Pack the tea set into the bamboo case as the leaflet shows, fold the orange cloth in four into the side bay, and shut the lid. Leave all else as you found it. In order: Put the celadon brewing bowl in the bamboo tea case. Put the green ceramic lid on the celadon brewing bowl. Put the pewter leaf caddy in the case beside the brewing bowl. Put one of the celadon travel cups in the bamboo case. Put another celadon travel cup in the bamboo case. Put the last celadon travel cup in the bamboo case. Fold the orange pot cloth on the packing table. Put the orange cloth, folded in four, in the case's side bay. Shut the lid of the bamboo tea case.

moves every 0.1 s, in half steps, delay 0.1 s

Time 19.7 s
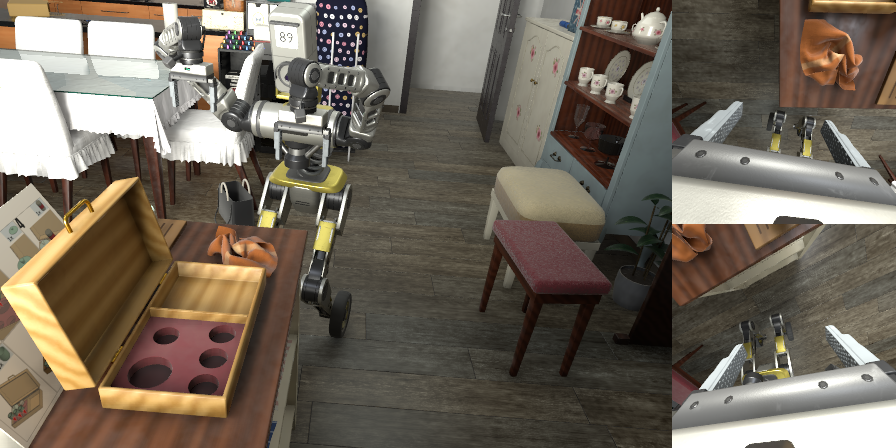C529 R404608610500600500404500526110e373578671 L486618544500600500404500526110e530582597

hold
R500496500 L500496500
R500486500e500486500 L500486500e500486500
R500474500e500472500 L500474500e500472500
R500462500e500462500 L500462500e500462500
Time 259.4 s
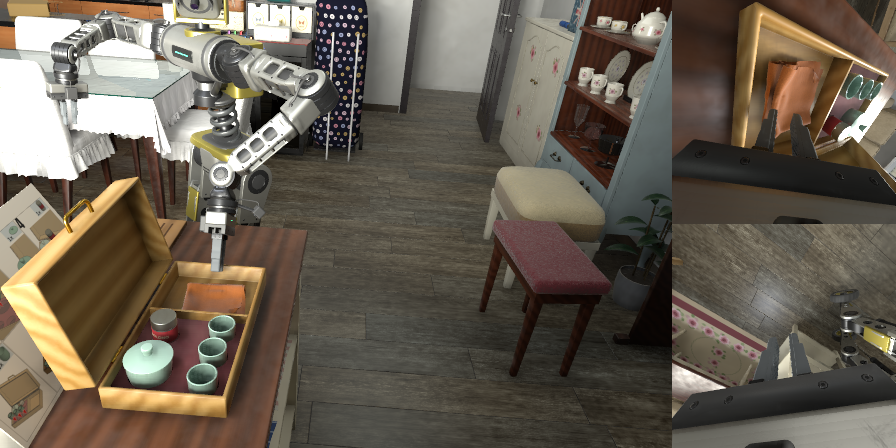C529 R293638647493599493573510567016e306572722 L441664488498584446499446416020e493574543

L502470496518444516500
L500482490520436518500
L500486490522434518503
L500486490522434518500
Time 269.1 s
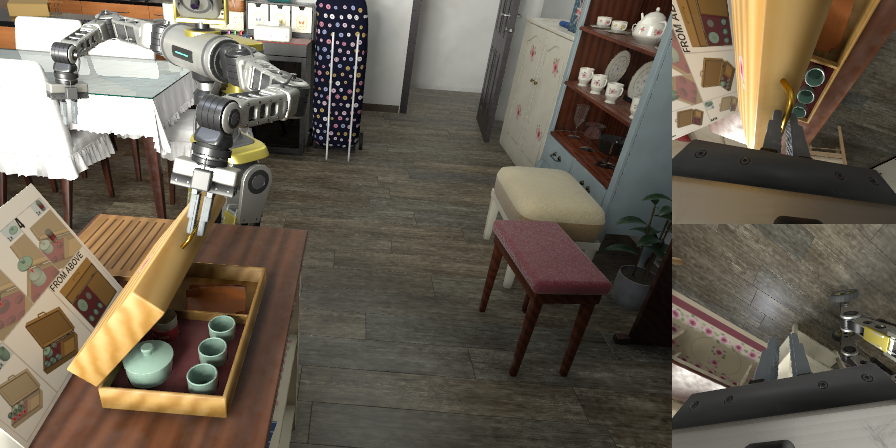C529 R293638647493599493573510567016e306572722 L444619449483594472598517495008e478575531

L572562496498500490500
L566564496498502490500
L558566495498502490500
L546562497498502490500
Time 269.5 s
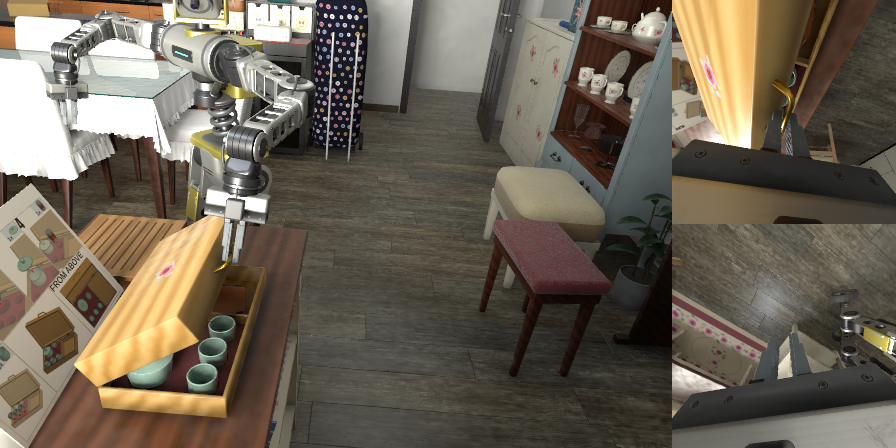C529 R293638647493599493573510567016e306572722 L460635448490595471599509495008e482577534

L536552497498502492500
L526544499500502494500
L522540498500502494500
L520540498498502494500
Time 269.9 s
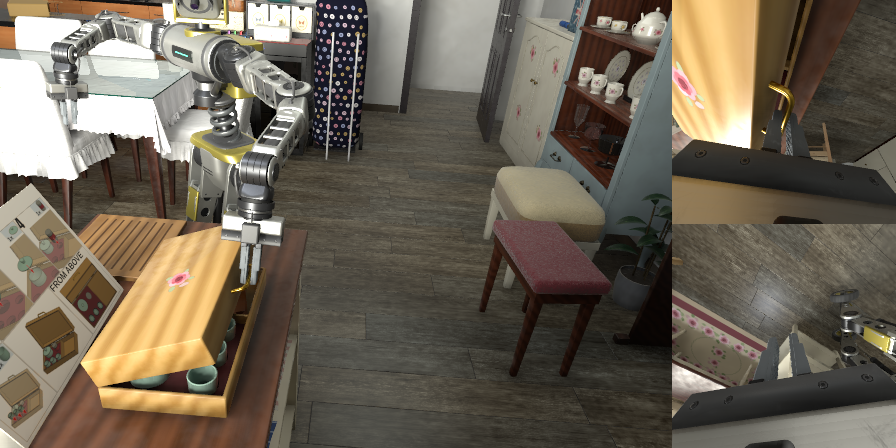C529 R293638647493599493573510567016e306572722 L466644448494596471600505495008e481578534

L518540498498500494500
L516540498
L514540500500502494500
L514538500
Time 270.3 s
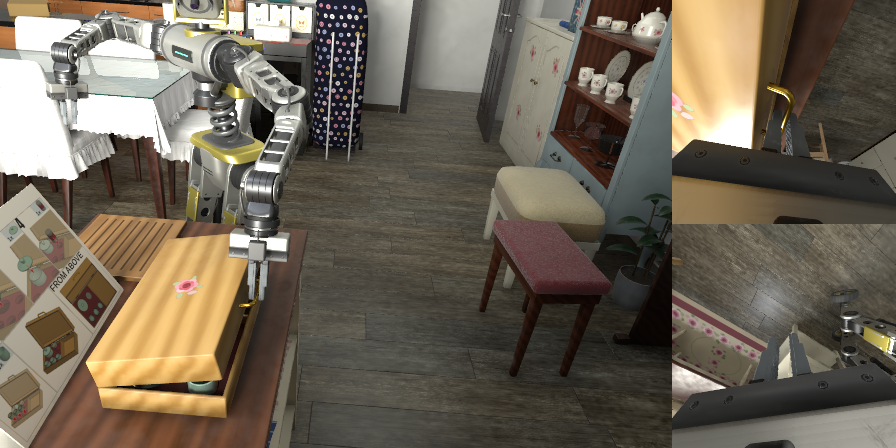C529 R292638647493599493573510567016e306572722 L470654448498596471600501496008e479582533

L510532500498502496500
L508524500498502496500
L506520500
L506520500500502496500
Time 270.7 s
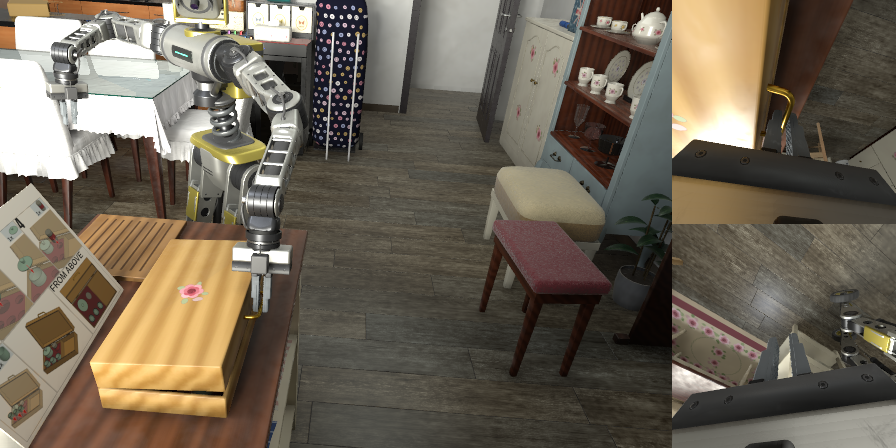C529 R292638647493599493573510567016e306572722 L472660447500596471600499495008e477584532

L506520500
L506516500
L504508500
hold
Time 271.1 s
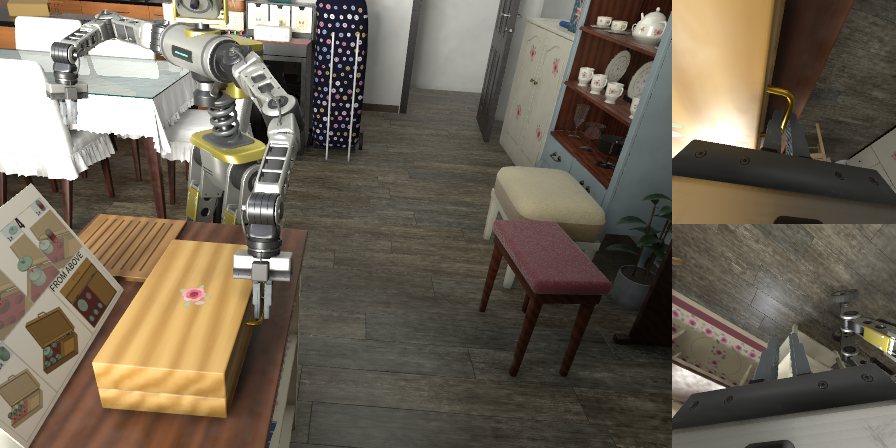C529 R292638647493599493573510567016e306572722 L472663447501596471600498495008e475587531

hold
L504504500500502498505
hold
hold
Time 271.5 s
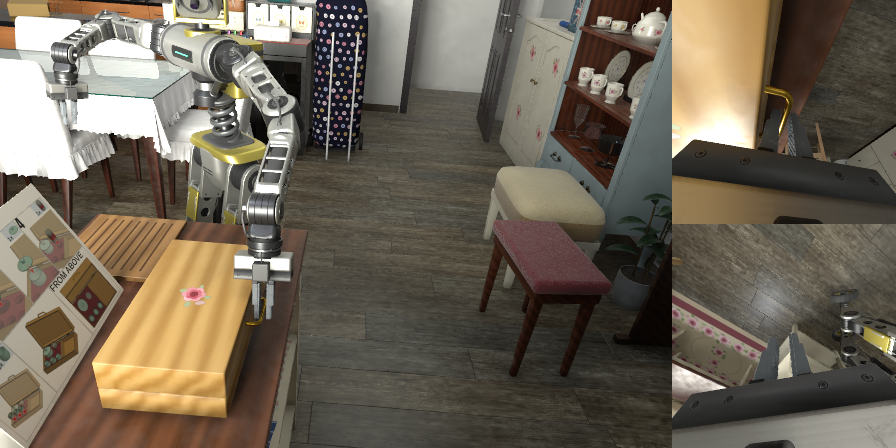C529 R293638647493599493573510567016e306572722 L473664447501596471600497495013e475587531

hold
L500486506
L502460512
L502438518
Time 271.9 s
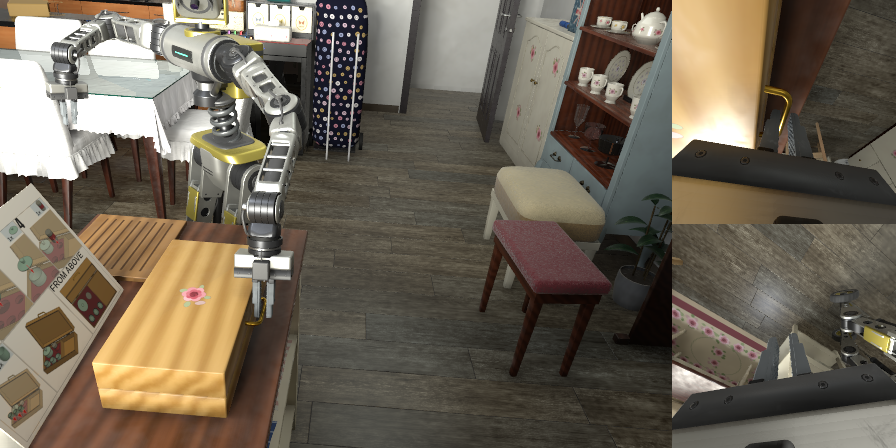C529 R292638647493599493573510567016e306572722 L473662448501596471600497495013e476586532

L499428524
L485426532500500500507
L471422543
L459424557500500500529
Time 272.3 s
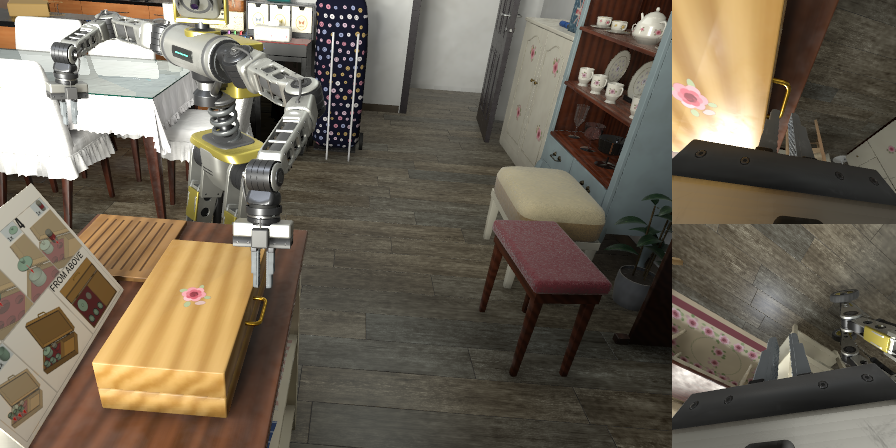C529 R293638647493599493573510567016e306572722 L470644455502595470600496495020e489575539

L451430565
L449440565502500502516e535484531
L453450561
L467466543
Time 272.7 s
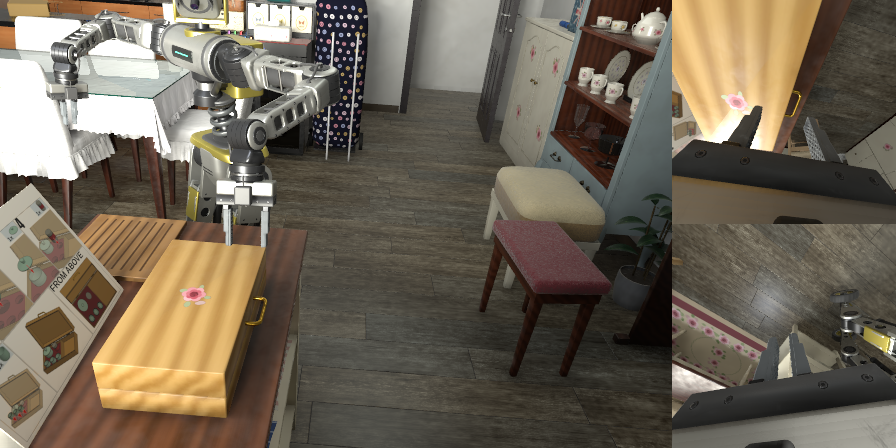C529 R292638647493599493573510567016e306572722 L461632468501595470600497495060e495571545

L484486520
L494498504
hold
L500500500
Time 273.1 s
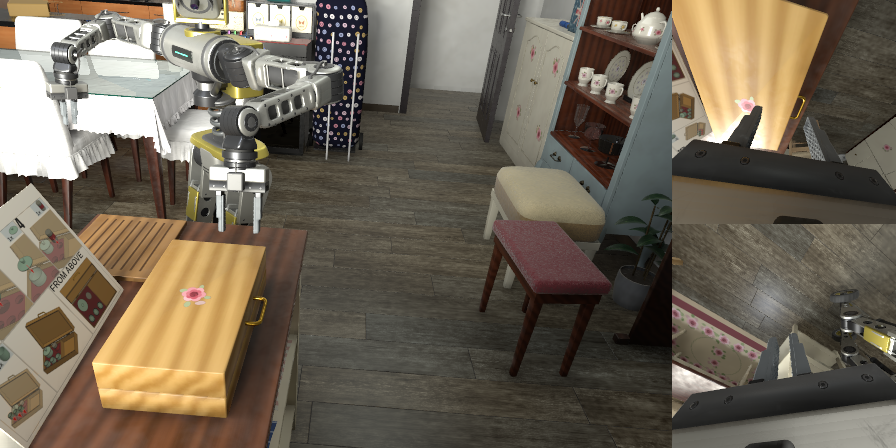C529 R292638647493599493573510567016e306572722 L458629472501596471600497495060e497570547

hold
hold
hold
hold
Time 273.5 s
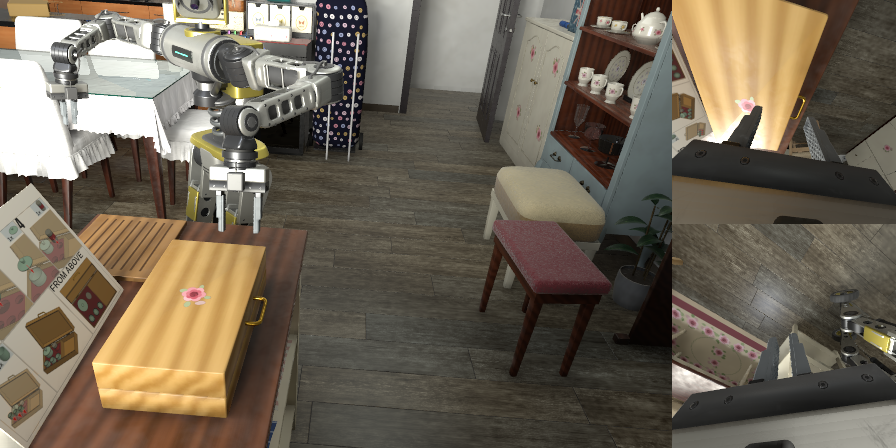C529 R292638647493599493573510567016e306572722 L458629472501596471600497495060e497570547

hold
hold
hold
hold
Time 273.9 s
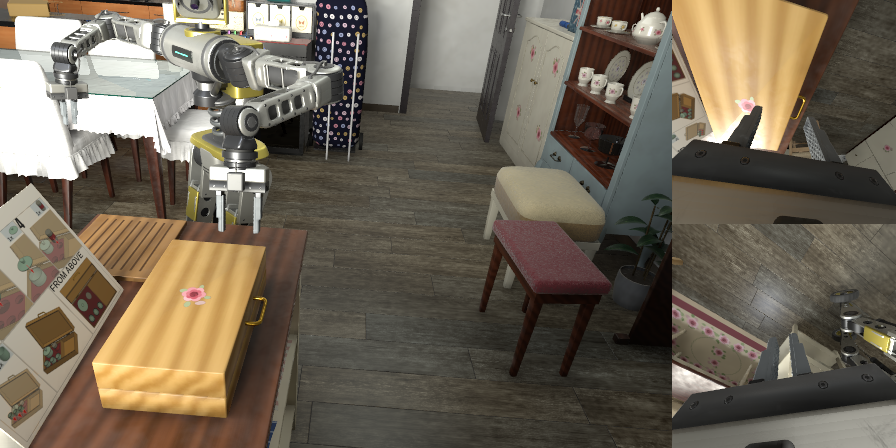C529 R292638647493599493573510567016e306572722 L458629472501596471600497495060e497570547

done
